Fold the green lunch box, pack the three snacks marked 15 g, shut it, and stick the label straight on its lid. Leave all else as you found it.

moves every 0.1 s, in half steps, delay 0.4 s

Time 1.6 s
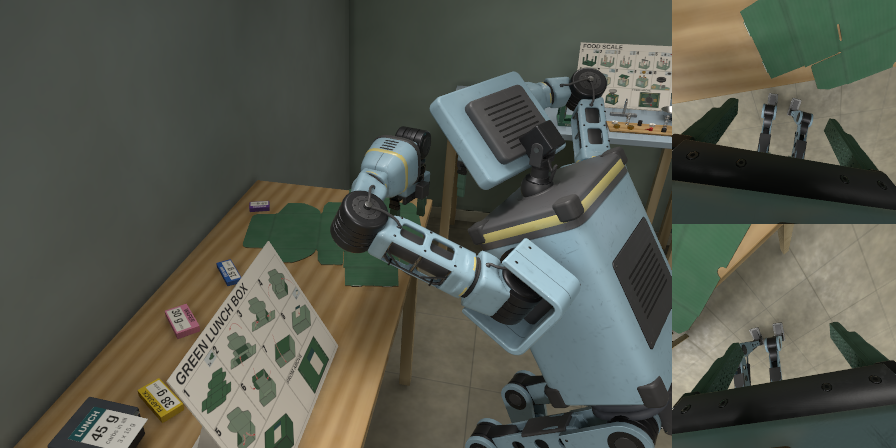C530 R595690633500600500562500578110e671621645 L542681565501600501562499578110e509640497

hold
R500496500 L500496500e497508505
R500484500e501478494 L500484500e495510508
R500468500e501460487 L500468500e495504511
R501454498e502452485 L501454498502500501500e497494512
R501448498502500501500e503452488 L501450498e499488513
R500450500e504452490 L502452501e503480511
R500458500e501454491 L499456502e504476509
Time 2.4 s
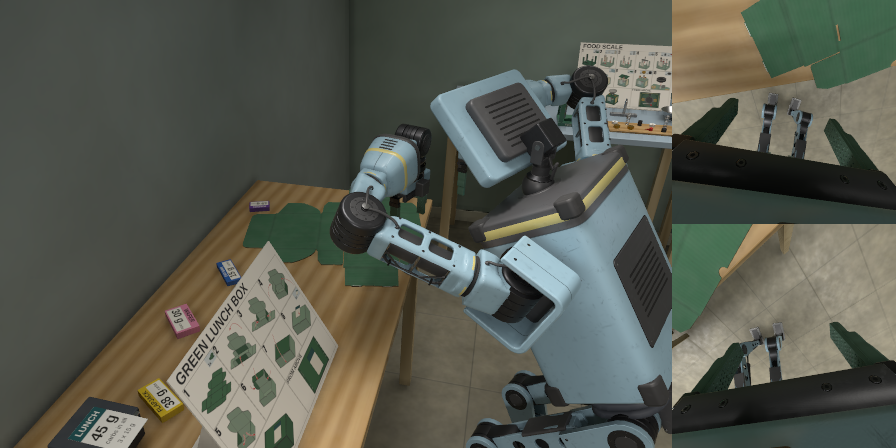C530 R595687633499600500562500578110e671616643 L542677565501600501562499578110e508641498

R500460500e500456493 L500460500e503476507
R500458500e500456493 L500458500e503474507
R500458500e500456493 L500458500e504472505
R500460500e500456493 L500460500e504472505
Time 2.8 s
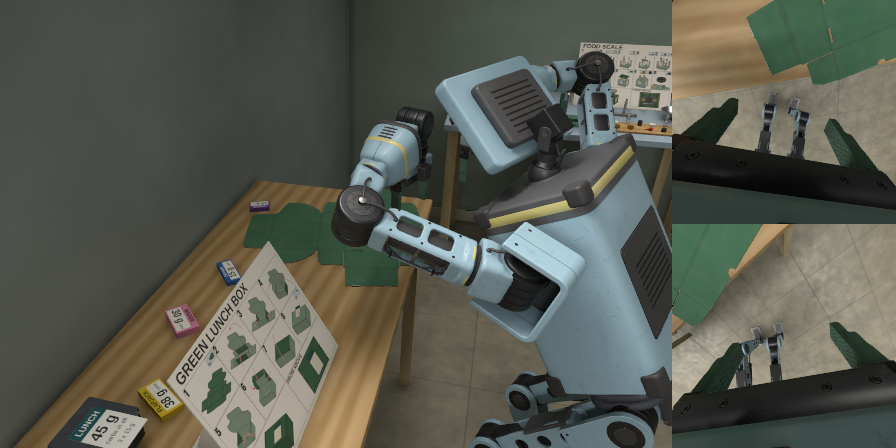C530 R595676633499600501562500578110e672606641 L542666565500600502562499578110e508637500

R500460500e500456493 L500460500e506474506
R500462500e500456493 L500460500e505476508
R499468502e498458496 L500468500e506482506
R499480502498500499500e494462499 L499482502e504488505
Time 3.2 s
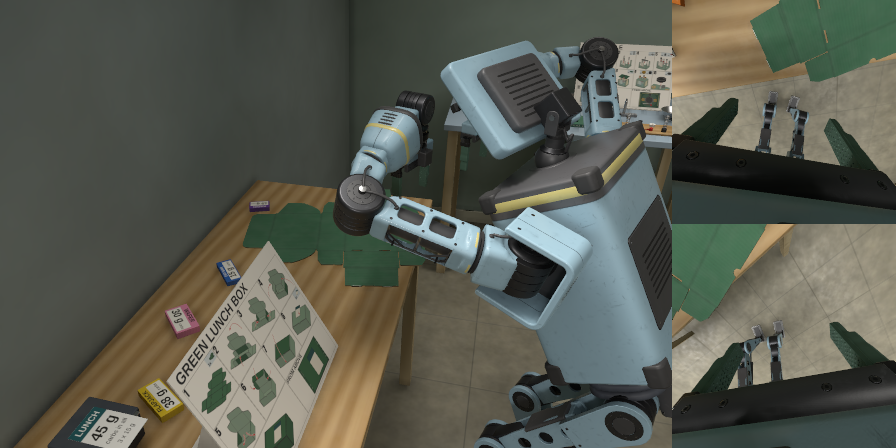C530 R595666633499600501562500578110e672597639 L543656565500600501562499578110e509631501

R499496502 L499496502498500499500e501504506
hold
L500502500
hold
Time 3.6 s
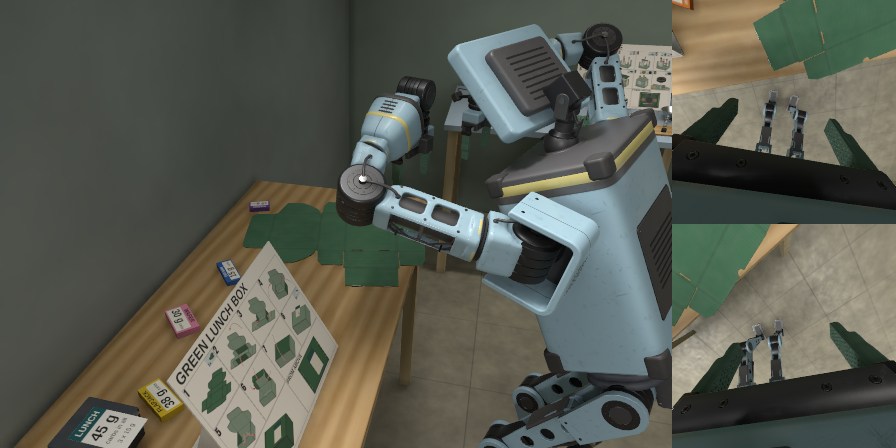C530 R595660633499600501562500578110e671588638 L542651565501600501562499579110e510627502

hold
hold
B500498501
B501495504
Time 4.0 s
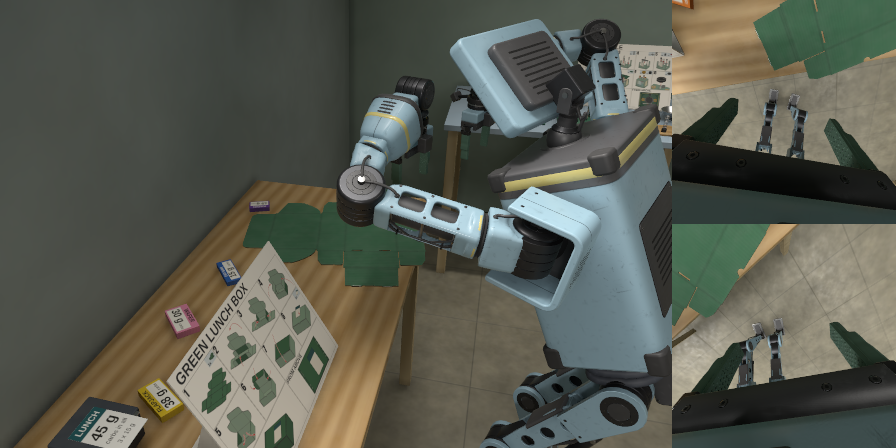C530 R595660633500600500562500578110e671587638 L542651565501600501562499579110e510628503

B502492507
B503489510
B504486512
B505483514
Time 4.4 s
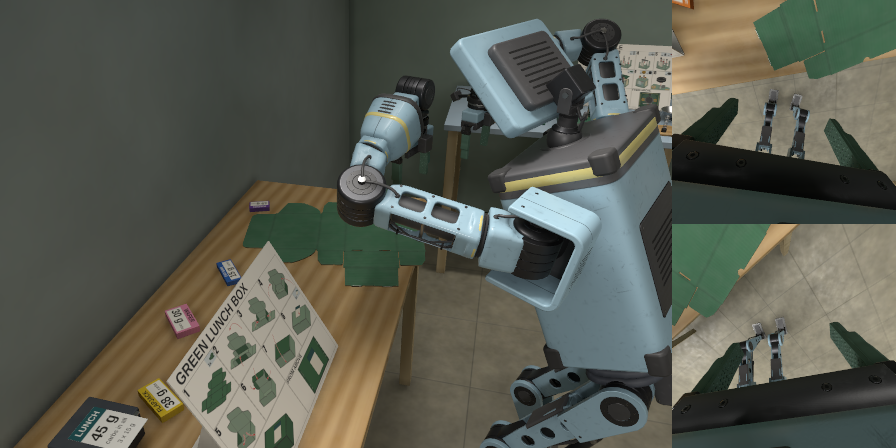C530 R595660634499600501562500579110e671587639 L543651566501600501561499579110e510628503

B505480516
B506477519
B506475521
B507473523
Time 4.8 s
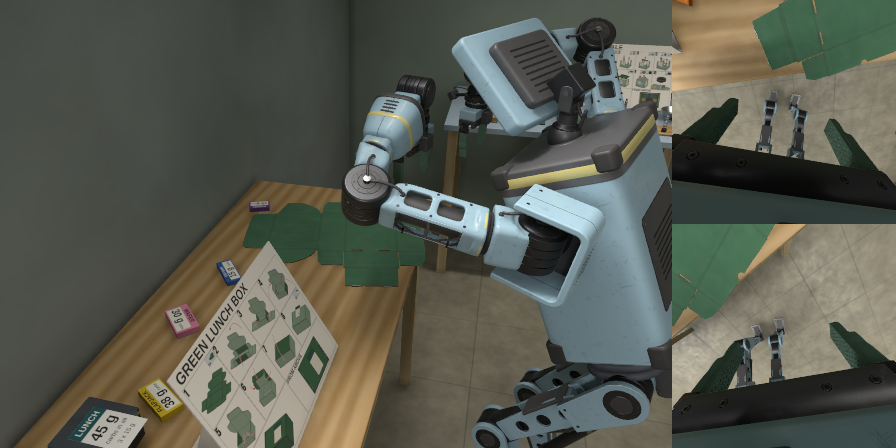C530 R593660638499600501559500581110e669587646 L543651568501600501559499581110e513628504

R500500500 B508471525
B509468527
B509466529
B509465530
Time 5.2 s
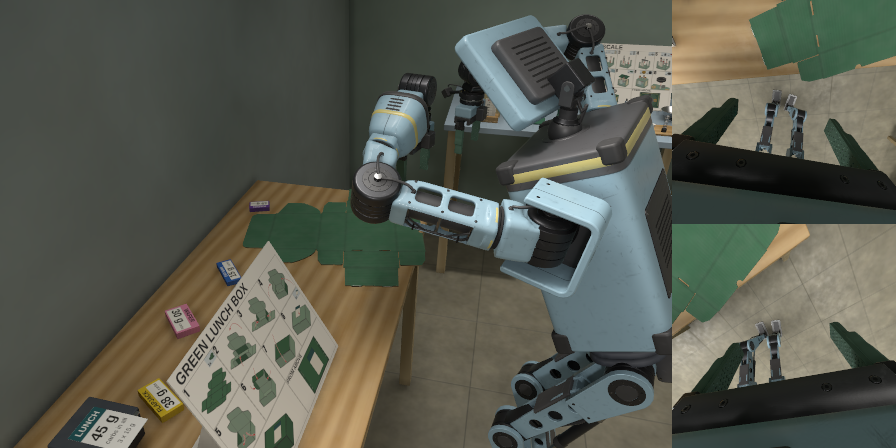C530 R590660645499600500554500584110e665587657 L545651572501600501554499584110e519628506

B510464531
B511463532
B511462533
B511461533
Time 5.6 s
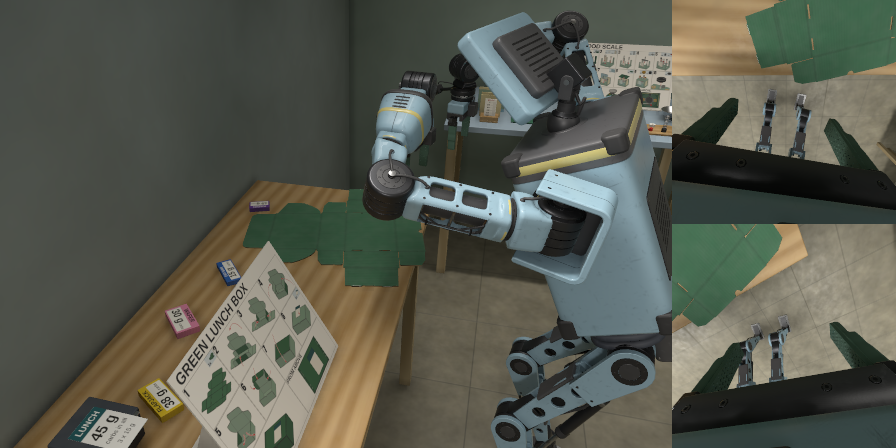C530 R585660654499600500547500588110e659587673 L546651577501600501546499589110e526628510

B510460533
B510460533
B511460534
B511461534
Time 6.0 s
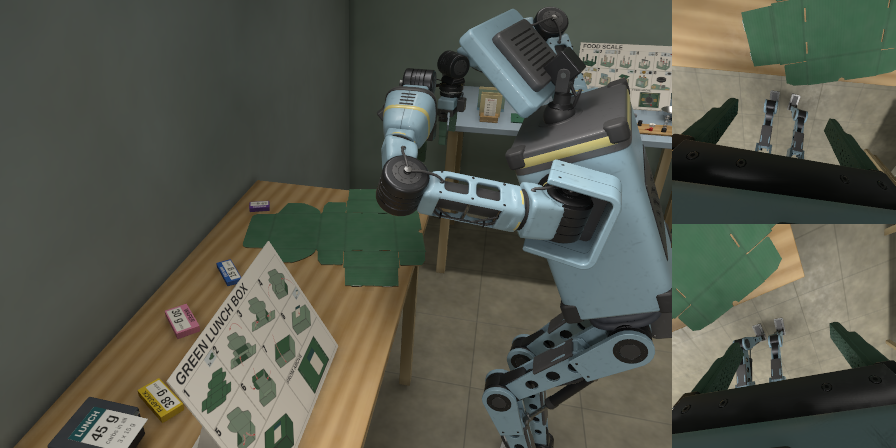C530 R578660664499600500538500593110e650587690 L547651584501600501537499593110e533628514

B511462533
B510462532
B510463531
B510465530
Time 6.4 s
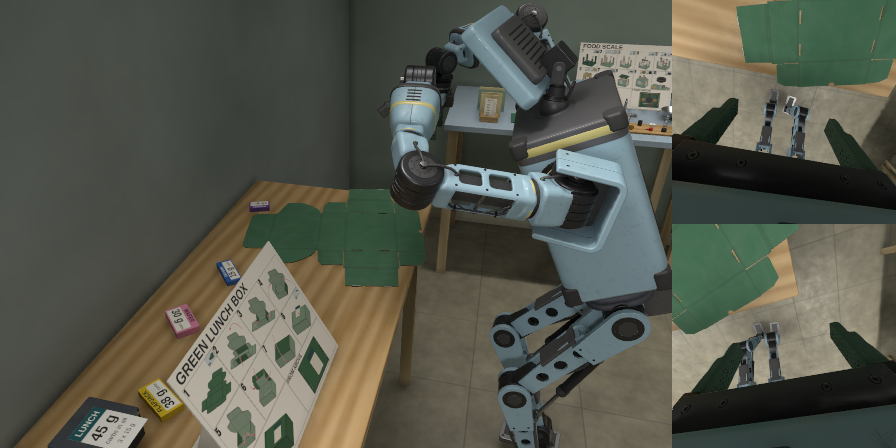C530 R571660673499600500528500596110e639587706 L547651591501600501528499596110e541628520

B509466528
B509468527
B508470526
B507472524
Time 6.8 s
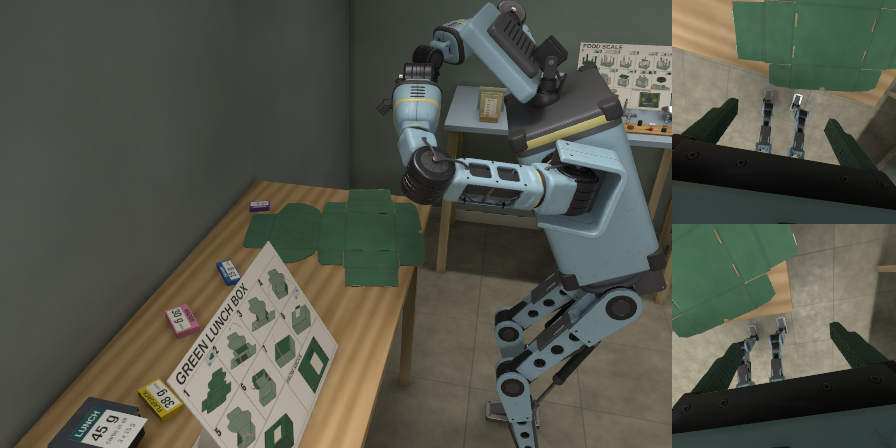C530 R562660682499600500518500598110e627587721 L547651598500600501518499598110e547628526

B507474522
B506477519
B505480517
B504483515
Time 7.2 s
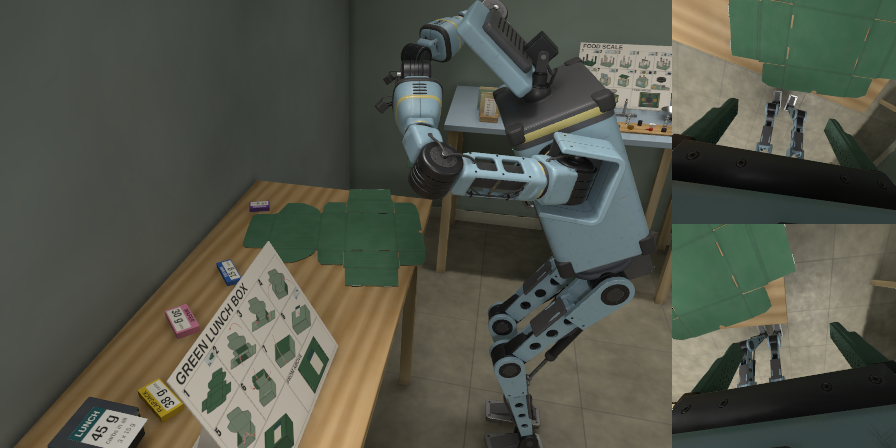C530 R555660688499600500511500599110e617587732 L546651602500600501511499599110e552628532

B504485513
B503488510
B502491507
B501495504
